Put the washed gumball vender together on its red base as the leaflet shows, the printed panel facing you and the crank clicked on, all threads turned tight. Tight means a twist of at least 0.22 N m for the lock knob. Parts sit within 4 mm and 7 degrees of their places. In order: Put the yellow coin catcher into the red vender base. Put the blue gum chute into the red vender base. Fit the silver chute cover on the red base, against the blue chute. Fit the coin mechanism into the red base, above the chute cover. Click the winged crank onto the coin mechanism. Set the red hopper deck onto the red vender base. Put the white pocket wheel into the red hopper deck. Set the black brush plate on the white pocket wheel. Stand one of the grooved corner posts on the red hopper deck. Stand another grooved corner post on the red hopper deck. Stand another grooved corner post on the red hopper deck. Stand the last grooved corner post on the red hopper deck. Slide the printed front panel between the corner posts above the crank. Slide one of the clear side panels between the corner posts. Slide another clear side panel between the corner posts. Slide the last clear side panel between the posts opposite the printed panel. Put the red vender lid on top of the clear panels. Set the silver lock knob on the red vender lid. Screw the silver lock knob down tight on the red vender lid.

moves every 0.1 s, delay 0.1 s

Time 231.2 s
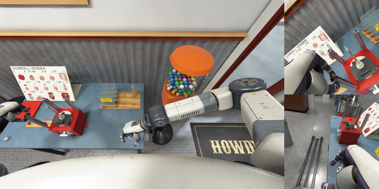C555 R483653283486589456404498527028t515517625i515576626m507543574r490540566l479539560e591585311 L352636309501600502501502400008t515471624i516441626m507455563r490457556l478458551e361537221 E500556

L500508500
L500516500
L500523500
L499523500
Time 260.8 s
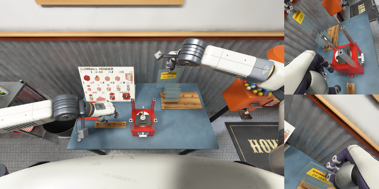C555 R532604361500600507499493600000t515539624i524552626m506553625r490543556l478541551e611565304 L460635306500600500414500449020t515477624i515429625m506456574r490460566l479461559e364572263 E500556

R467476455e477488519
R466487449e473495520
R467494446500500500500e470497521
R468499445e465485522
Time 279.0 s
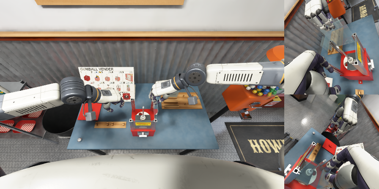C555 R516626325490600501401490503000t515539624i524551625m506553625r490543556l478542551e617552300 L467626317500600500414500449020t515477624i515429625m506456574r490460566l479461559e369573275 E500556

R500542499e492521506
R500537499e493518505
R500530500
R501521501
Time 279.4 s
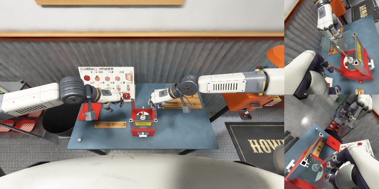C555 R516642325490599501401490503000t515539624i524551625m506553625r490543556l478542551e614560302 L467626317500600500414500449020t515477624i515429625m506456574r490460566l479461559e369573275 E500556

R500512500
R500505500
hold
hold
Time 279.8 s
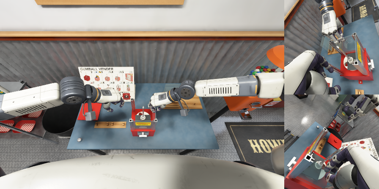C555 R516648325490599501401490503000t515539624i524551625m506553625r490543556l478542551e613563303 L467626317500600500414500449020t515477624i515429625m506456574r490460566l479461559e369573275 E500556

Rt502509497i498495498m500496498
Rt501503499i499498499m500499499
Rt500499500i500501500m500501500
Rt500497500i501503500m500503500
Rt500495500i500505500m500505500
R500501500t500493500i500509500m500508500r500498504l500498503
Rt500496500m500506500r500499503l500499503
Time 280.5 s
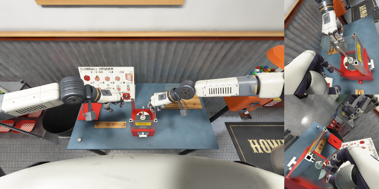C555 R516648325490599501401490503005t515536624i524555625m506556625r490543556l478542551e613563303 L467626317500600500414500449020t515477624i515429625m506456574r490460566l479461559e369573275 E500556

Rr500498507l501498506
Ri500501500r500499504l500499503
Rl501498503
Rr500500502l501499503
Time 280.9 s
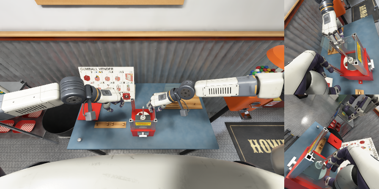C555 R516648325490599501401490503016t515531624i524562625m506562625r490541561l478540555e613563303 L467626317500600500414500449020t515477624i515429625m506456574r490460566l479461559e369573275 E500556

hold
Rr500500502
Rr500500502l500500501
R500496500r500500502 L496502499500498500500
R500489500 L490505498500496500500
R501480501 L479509496500493500500
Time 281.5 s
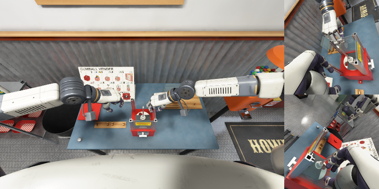C555 R516648325490599501401490503015t515531624i524562625m506562625r490540565l479539559e613563303 L466626317500600500414500449020t515477624i515429625m506456574r490460566l479461559e369573274 E500556

R502473503 L469513494500489500500
R506475509500504500500t500499500i500501500m500501500 L463516492500487500500
R512485517500512500500e509485493 L462517492500486500500
R519496526500518500500 L466516493500488500500
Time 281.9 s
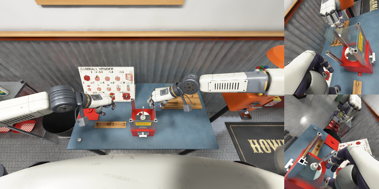C555 R518638327490599502401490506016t515531624i524562625m506562625r490540566l479539559e615559301 L455631314500600500423500437020t515477624i515429625m506456574r490460566l479461559e364570264 E500556

R523503532499521500500 L473512495500491500500
R526508536499522500500 L483508497500494500500
R527513538500522500500
R526516536501522500500 L498502500
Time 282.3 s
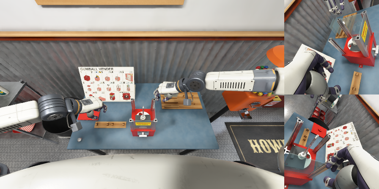C555 R526640340491599503406490533017t515530624i524563625m506563625r490540566l479539559e618556298 L445635312500600500430500428020t515477624i515429625m506456574r490460566l479461559e360565254 E500556

R522516532501522500500
R519515527500522500500
R518516526500522500500
R520518527500522500500
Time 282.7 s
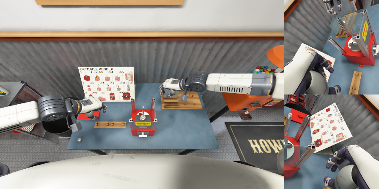C555 R535646352492600506420490559017t515530624i524563625m506563625r490540566l479539559e619561296 L445636312500600500431500428020t515477624i515429625m506456574r490460566l479461559e360564253 E500556

R520519528501522500500
R520520529501522500500
R520521528501522500500
R520522529500522500500
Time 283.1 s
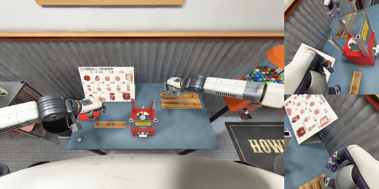C555 R542653363494599508440490579017t515530624i524563625m506563625r490540566l479539559e619571294 L445636312500600500431500428020t515477624i515429625m506456574r490460566l479461559e360564253 E500556

R520522529500523500500
R520522530501523500500e487523504
R520522529501522500500
R520522529501522500500
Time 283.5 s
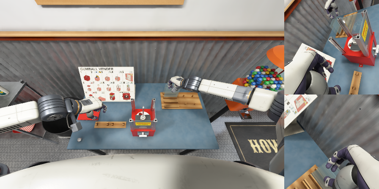C555 R550661374496599510466489593017t515530624i524563625m506563625r490540566l479539559e615580294 L445635312500600500430500428020t515477624i515429625m506456574r490460566l479461559e360564253 E500556

R520521529500522500500
R517519526500520500500
R514515521500515499500
R508509514501510499500
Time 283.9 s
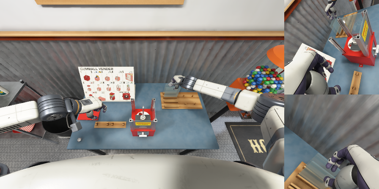C555 R557669385499599510493490599017t515530624i524563625m506563625r490540566l479539559e609588296 L445635312500600500430500428020t515477624i515429625m506456574r490460566l479461559e360564253 E500556

R504505506
hold
R500500500500500500500
R500499500
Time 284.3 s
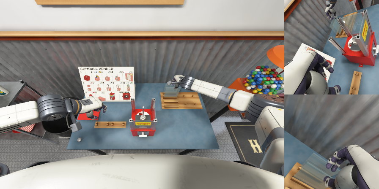C555 R559671387500599511499489599017t515530624i524563625m506563625r490540566l479539559e606591298 L445635312500600500430500428020t515477624i515429625m506456574r490460566l479461559e360564253 E500556

hold
R500501501
R500505503498500500500
R499511506496500500500
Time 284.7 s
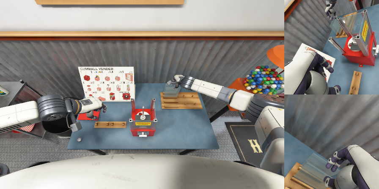C555 R559671388500599511499489599017t515530624i524563625m506563625r490540566l479539559e605590298 L445635312500600500430500428020t515477624i515429625m506456574r490460566l479461559e360564253 E500556

R499516507496499500500
R499520506
R500518503499500500500
R500514501
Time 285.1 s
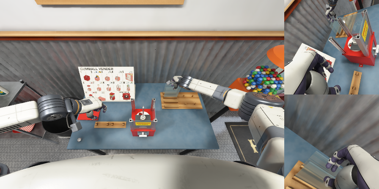C555 R559676390500600506498494600017t515530624i524563625m506563625r490540566l479539559e601592300 L445635312500600500431500428020t515477624i515429625m506456574r490460566l479461559e360564253 E500556

R500507500
hold
hold
Rt500504500i500495500m500496500
hold
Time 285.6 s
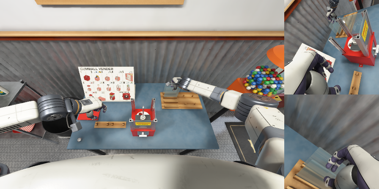C555 R559680390500600506499494600017t515530624i524563625m506563625r490540566l479539559e599594301 L445635312500600500430500428020t515477624i515429625m506456574r490460566l479461559e360564253 E500556

Ri500495500m500495500
Rt500503500i500494500m500495500
Rt500503500i500495500m500495500
Rt500503500i500494500m500495500
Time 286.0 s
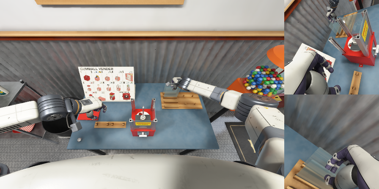C555 R559680390500600506499494600007t515535624i524557626m506557625r490540566l479539559e599594301 L445635312500600500430500428020t515477624i515429625m506456574r490460566l479461559e360564253 E500556

Rt500503500m500495500
Rt500504500
Rt500503499i499497499m500499499
Rt501508497i498495498m500498498r500500498l500501498
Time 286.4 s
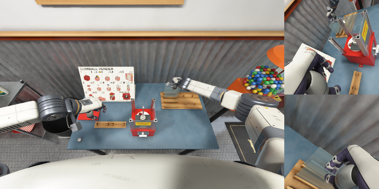C555 R559680390500600506499494600001t515537625i525552626m506552626r490540566l479539559e599594301 L445635312500600500430500428020t515477624i515429625m506456574r490460566l479461559e360564253 E500556

Rt501512495i498493497m499496497r500500497l501500497
Ri498494497m499495497l501500497
R500499500t501512496i498493497r500500497l501501497
R500494500m500495498r500500497l501500498
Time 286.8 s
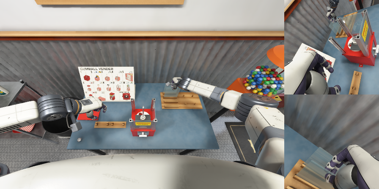C555 R559680390500600506499494600000t515538624i524551625m506552625r490540563l479539557e599594301 L445635312500600500431500428020t515477624i515429625m506456574r490460566l479461559e360564253 E500556

R500487500r500500497l500500498e506490502
R499478500r500500497l500500498
R496471499500499500500
R487466495500493500500r500501497l500501498
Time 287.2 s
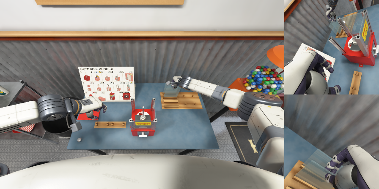C555 R559676390500600506499494600000t515538624i524551625m506552625r490540560l479539554e601591301 L445635312500600500431500428020t515477624i515429625m506456574r490460566l479461559e360564253 E500556

R477463492500487500500
R467460488500482501500
R462458486500480501500r499501499l500501499
R459457484500478500500e507474507
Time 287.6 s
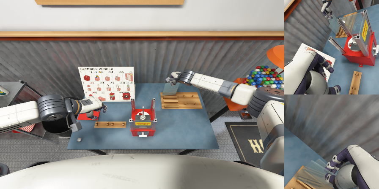C555 R553664388499600507488493599000t515538624i524551625m506552625r491541557l479540552e606585301 L445635312500600500430500428020t515477624i515429625m506456574r490460566l479461559e360564253 E500556

R458456484500478500500e503472510
R458457485499478500500r500501499
R459458485499479501500
R458457484500478501500
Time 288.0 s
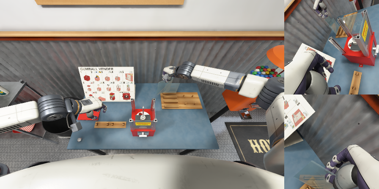C555 R536646381497600506458493590000t515538624i524551625m506552625r490542557l478541551e608575304 L445636312500600500430500428020t515477624i515429625m506456574r490460566l479461559e360564253 E500556

R459458483500478501500
R460460481500478500500
R461462478500478500500
R462465473500478500500e493481509
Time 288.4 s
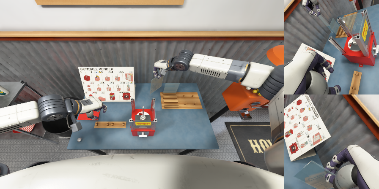C555 R520630374495600505433493574000t515538624i524551625m506552625r490542556l478541551e605567308 L445636312500600500431500428020t515477624i515429625m506456574r490460566l479461559e360564253 E500556

R463468468500478501500e493483508
R466473463500479501500e493485507
R467475459500479501500e493490506
R469478455499479500500e492493506
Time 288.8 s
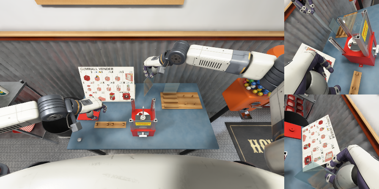C555 R506617362493600504415492552000t515538624i524551625m506552625r490542556l478541551e603560311 L445635312500600500430500428020t515477624i515429625m506456574r490460566l479461559e360564253 E500556

R469480453499478500500e490494507
R470481451499478501500e490493507
R470482451500478501500
R472483453500480501500
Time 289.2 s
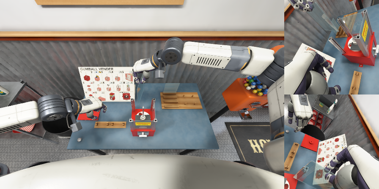C555 R494609344492600502404492526000t515538624i524551625m506552625r490542556l478541551e599557314 L445636312500600500430500428020t515477624i515429625m506456574r490460566l479461559e360564253 E500556

R474486457500481500500
R481493468499486500500
R487500479499491500500
R495507490i499494498m499494497r500501500
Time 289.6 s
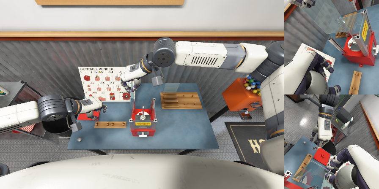C555 R484604328492600500400492501000t515538624i524551625m506552625r490542556l478541551e594556317 L445636312500600500431500428020t515477624i515429625m506456574r490460566l479461559e360564253 E500556

R498510496
R500508500500500501500
hold
hold
